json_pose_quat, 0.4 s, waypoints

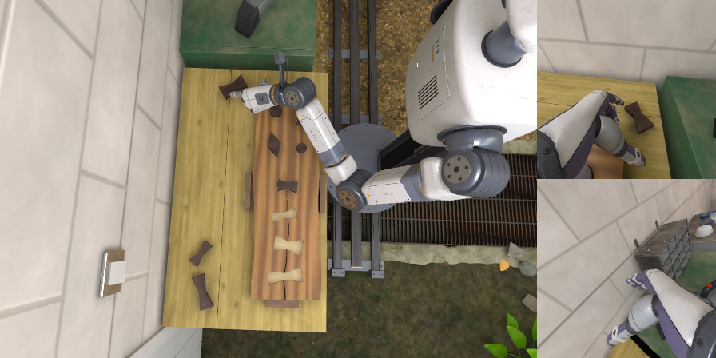R 537 -251 1280, 82 35 -45, 40 -92 1, 96, tips 15 -12 123, 21 106 124, 4 106 125, -13 107 122, -28 104 102. L 559 -98 927, 24 -56 -79, -91 -40 1, 72, tips 15 12 123, 15 -106 123, 6 -44 74, -10 -40 66, -21 -40 59. Base. Camera 492 375 1974, 0 -17 -98, -100 -3 1
{"right": {"position": [0.537, -0.251, 1.280], "rotation": [0.104, -0.833, -0.175, -0.514], "gripper": 0.096, "thumb": [0.015, -0.012, 0.123], "index": [0.021, 0.106, 0.124], "middle": [0.004, 0.106, 0.125], "ring": [-0.013, 0.107, 0.122], "little": [-0.028, 0.104, 0.102]}, "left": {"position": [0.559, -0.098, 0.927], "rotation": [0.180, 0.795, -0.515, 0.266], "gripper": 0.072, "thumb": [0.015, 0.012, 0.123], "index": [0.015, -0.106, 0.123], "middle": [0.006, -0.044, 0.074], "ring": [-0.010, -0.040, 0.066], "little": [-0.021, -0.040, 0.059]}, "base": [0.000, 0.000, 0.000]}

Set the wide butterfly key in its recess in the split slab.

{"right": {"rotation": [0.105, -0.833, -0.175, -0.514]}, "left": {"position": [0.610, -0.120, 0.908], "rotation": [0.153, 0.831, -0.461, 0.271], "index": [0.015, -0.106, 0.124], "middle": [0.006, -0.044, 0.073]}}
